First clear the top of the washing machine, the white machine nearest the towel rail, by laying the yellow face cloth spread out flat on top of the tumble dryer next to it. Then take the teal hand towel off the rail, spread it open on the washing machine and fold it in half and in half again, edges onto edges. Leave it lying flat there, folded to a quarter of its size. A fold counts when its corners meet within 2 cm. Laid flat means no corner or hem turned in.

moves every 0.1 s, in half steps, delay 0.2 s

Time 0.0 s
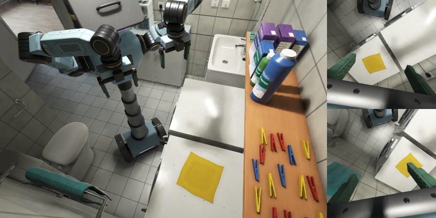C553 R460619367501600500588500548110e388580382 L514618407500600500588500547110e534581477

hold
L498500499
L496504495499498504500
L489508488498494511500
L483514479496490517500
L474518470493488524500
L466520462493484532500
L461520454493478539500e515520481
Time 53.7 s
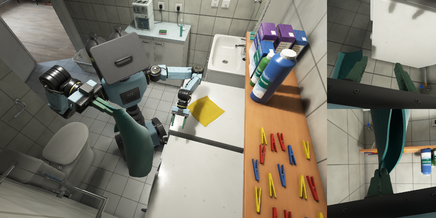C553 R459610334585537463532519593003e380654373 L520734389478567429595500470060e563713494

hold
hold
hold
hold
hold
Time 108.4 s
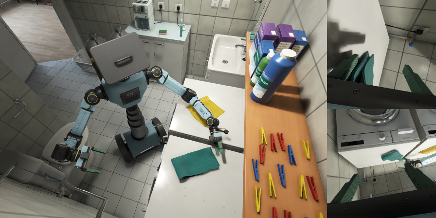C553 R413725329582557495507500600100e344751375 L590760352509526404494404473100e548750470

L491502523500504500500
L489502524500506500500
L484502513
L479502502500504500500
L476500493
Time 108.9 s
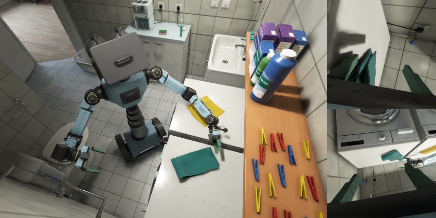C553 R413725329582557495507500600100e344751375 L588761357506526404493404473100e549751476

L475498490
L482492490
L492486494
L496482495500502500500
L498484496
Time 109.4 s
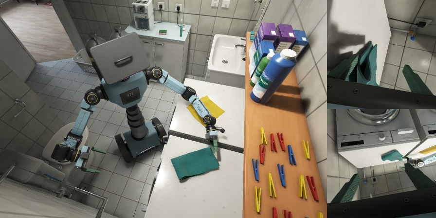C553 R413725329582557495506500600100e344751375 L582760355505526404492404473100e549751476

hold
hold
L500500500
hold
L499500497
L494500491501500496500
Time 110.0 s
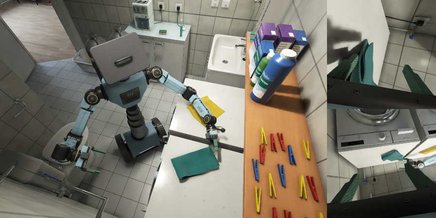C553 R413725329582557495507500600100e344751375 L582757355504526404492404473100e549750476

L488500482504502491500e504490488
L483500479505504489500
L485500480506504487500
L483502479508504488500
L485502480507502490500
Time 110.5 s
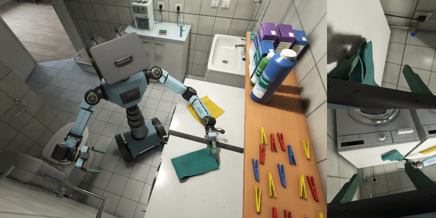C553 R413725329582557495507500600100e344751375 L579758350504529405484406470100e550748473

L490502486
hold
hold
hold
hold
R504500501500500500480
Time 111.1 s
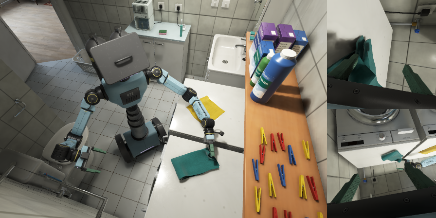C553 R413725329582557495507500600100e344751375 L577758348505532405480408468100e549747470

R520502502500504500500 L501500503
R541506504500510500500 L502500504
R569512506501514503500 L505500506499500502500
R588514507501520503500 L506500509
R594516509499522502500 L508502510499500502500
R594518509500522500500 L506500509498500503500
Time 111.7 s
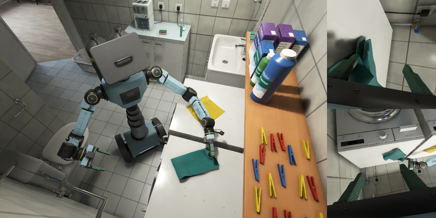C553 R424727329581558488515500599080e349753373 L577758349505532405480407468100e550748471

R593518506502522501500e563516490 L505500506
R593520506501522503500e572514491 L505500506499500502500
R593520506499522502500 L504500508499500502500
R592522508500522500500 L503498507496500502500
R590524506502522501500 L501500506
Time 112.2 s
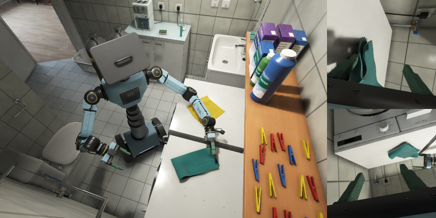C553 R450732331575560472535500594080e367756371 L579758351504531405482407469100e550748473

R591524505501522503500 L501502506499498502500
R591526502501524503500 L501500506499498502500
R588526503500524500500 L499500504
R588528503500524500500 L499498504501500503500
R588530503500524500500 L499500504
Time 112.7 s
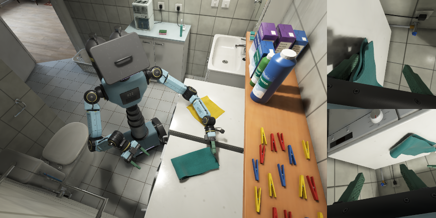C553 R472738333568561458552500585080e384757371 L579758352505529404484406471100e550748474

R588530500500522500500 L499500504499498502500
R588534500500522500500 L499502504
R588536500500524500500 L499502504
R588536500502524501500 L499502504502498501500
R586538499502524501500 L499500504501498503500
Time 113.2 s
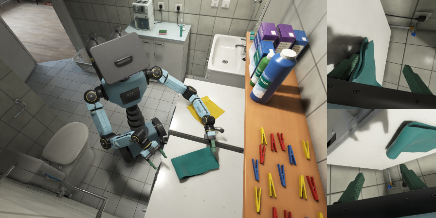C553 R499747333556561444571500570080e410755378 L579758354505529404486405471100e550749476

R582538498500522500500
R567532498500518500500 L501500503
R547524499500514500500
R523514499 L499500502
R507506497502502501500
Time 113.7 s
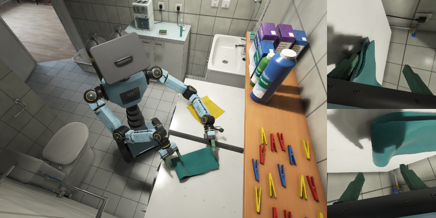C553 R519755333544561434583500556080e427749386 L579758354505529404487405471100e550749477

hold
hold
hold
hold
R498502499
hold
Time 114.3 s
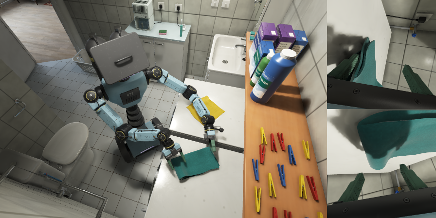C553 R522757333541562433585500553080e430746387 L579758355505529404487405471100e550749477

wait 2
R501512496 L500504500
R505524489 L500506500
R506530487 L500506500501498503500
R506526487498500499500 L500506500
R506528487 L498506499
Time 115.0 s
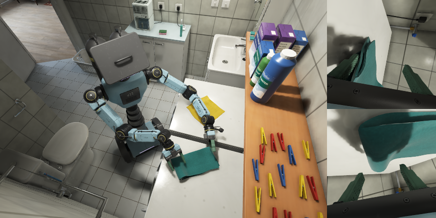C553 R523761331541562433585500553080e430746388 L579759355506529404487405470100e550749477

R506526487 L498506499
R506526487 L500506500
R508524488500500500484 L500506500
R511516495
R514506505500500500468
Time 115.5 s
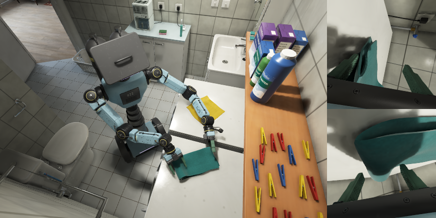C553 R524768327542561433585500553080e432746388 L579760355506529405488405470100e550750477

R516500511
R516500511500500500490
R515500510500500500490
R515500510500500500490
R513500509500500500490
